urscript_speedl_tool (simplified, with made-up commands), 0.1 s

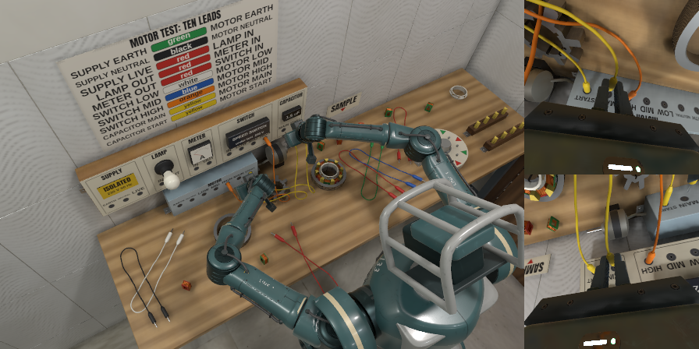R 91 1092 889, -28 82 50, -87 0 -49, 11. L -66 1228 779, -29 82 50, -87 0 -49, 11. Base. Camera 1288, -1 83 56, 100 1 0

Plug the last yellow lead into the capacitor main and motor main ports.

right: speedl(in_tool([-0.013, 0.000, 0.022, 0.00, 0.00, 0.00]), a=5)
right: rq_move(254)
left: speedl(in_tool([-0.012, 0.005, 0.008, 0.00, 0.00, 0.00]), a=5)
left: rq_move(255)
set_base([0.000, 0.000, 0.00])
